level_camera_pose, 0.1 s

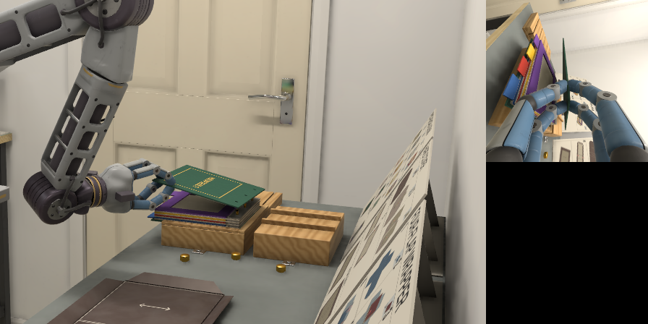R -149 358 1464, 74 2 67, 10 -99 -8, 0, tips 18 -5 145, 18 7 146, -18 6 146, -18 -6 145. Camera 1304, 1 21 98, 100 -4 0
R463589616574502567510401492000t500500500i500500500m500500500r500500500

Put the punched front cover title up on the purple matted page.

R463590616573501568509401492000t500528481i500459467m500459469r500538471
